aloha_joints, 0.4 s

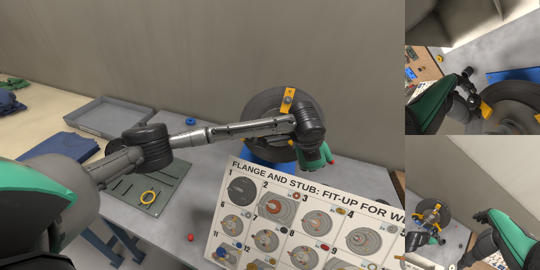R joints 126 35 -72 81 -95 106 -135, 473 -151 594, 0 0 -100, 100 0 0, 96, tips 15 -12 123, 21 106 124, 4 106 125, -13 107 122, -28 104 102. L joints 65 13 -69 88 46 -73 -88, 554 -69 178, 87 1 -50, 41 56 72, 38, tips 15 -20 125, 24 -73 126, 7 -73 125, -10 -40 66, -21 -39 60. Torso joints 364. Base. Head 26 39. Camera 89 37 565, 68 33 -65, 43 -90 -1
[1.129, 0.235, -1.199, 1.542, 0.798, -1.277, -1.542, 0.40, 0.015, -0.020, 0.125, 0.024, -0.073, 0.126, 0.007, -0.073, 0.125, -0.010, -0.040, 0.066, -0.021, -0.039, 0.060, 2.194, 0.617, -1.262, 1.411, -1.656, 1.841, -2.365, 1.00, 0.015, -0.012, 0.123, 0.021, 0.106, 0.124, 0.004, 0.106, 0.125, -0.013, 0.107, 0.122, -0.028, 0.104, 0.102, 0.364, 0.000, 0.000, 0.000, 0.447, 0.684]

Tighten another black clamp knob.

[1.291, 0.091, -1.353, 1.363, 0.866, -1.501, -1.871, 0.17, 0.017, -0.046, 0.118, 0.023, -0.061, 0.123, 0.006, -0.061, 0.121, -0.010, -0.040, 0.063, -0.020, -0.039, 0.056, 2.194, 0.620, -1.262, 1.412, -1.656, 1.841, -2.366, 1.00, 0.015, -0.012, 0.123, 0.021, 0.106, 0.124, 0.004, 0.106, 0.125, -0.013, 0.107, 0.122, -0.028, 0.104, 0.102, 0.364, 0.000, 0.000, 0.000, 0.446, 0.684]
